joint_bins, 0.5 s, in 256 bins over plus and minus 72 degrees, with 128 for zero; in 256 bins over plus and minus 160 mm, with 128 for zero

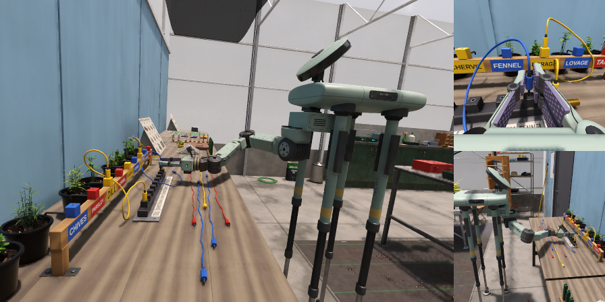R joints 72 92 -109 128 -15 -65 -74, 827 -90 917, 99 -13 -4, -13 -99 1, 12. Torso joints 614. Base. Camera 682 1023 1174, -14 -98 -16, -99 13 8

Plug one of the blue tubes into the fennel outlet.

127 123 123 125 122 128 129 0 128 128 128 128
